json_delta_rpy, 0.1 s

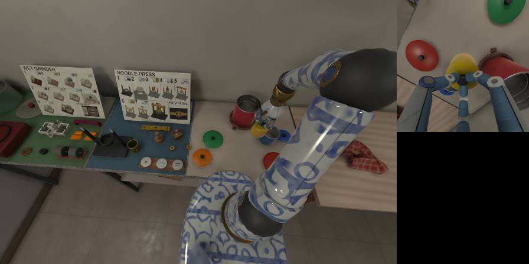R 471 -122 180, -1 1 -100, 98 17 -1, 15, tips 0 -16 145, 13 7 144, -13 9 145. Base. Head 5 58. Camera 9 157 795, 53 5 -85, 9 -100 0

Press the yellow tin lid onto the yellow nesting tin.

{"arm": {"position": {"x": 6.8, "y": -21.8, "z": 4.1}, "grip": 0.09, "index": {"index_x": -0.9, "index_y": 1.2, "index_z": 0.4}, "middle": {"middle_x": -1.0, "middle_y": -1.5, "middle_z": 0.2}}}
